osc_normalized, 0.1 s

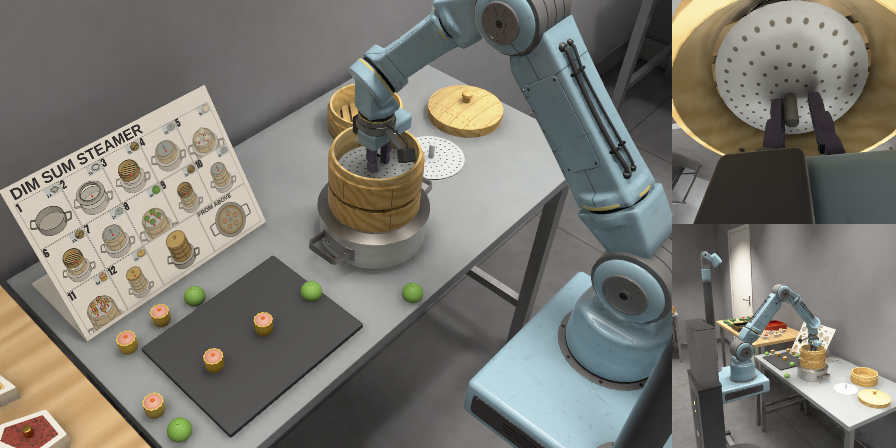R 570 1 184, 0 0 -100, -1 -100 0, 25. Base. Camera -119 817 1085, 49 -51 -70, -72 -70 1

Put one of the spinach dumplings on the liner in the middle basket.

[0.000, 0.002, 0.039, 0.000, 0.000, 0.000, 0.32, 0.000, 0.000, 0.000]
